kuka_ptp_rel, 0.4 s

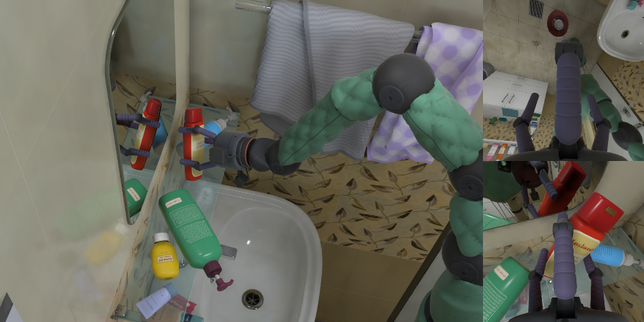R joints 69 2 33 103 -10 -44 -33, 295 -762 96, 47 -80 -38, -65 -60 46, 72. L joints -37 35 -2 81 -16 78 43, 488 -89 278, 0 0 -100, 0 -100 0, 102. Torso joints 470. Camera 747 9 1217, -38 -47 -80, -83 55 7

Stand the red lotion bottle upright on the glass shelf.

R: PTP_REL {A1 -1.23, A2 1.97, A3 3.79, A4 -1.75, A5 1.95, A6 -12.70, A7 -15.59}
R: GRIP(62.3)
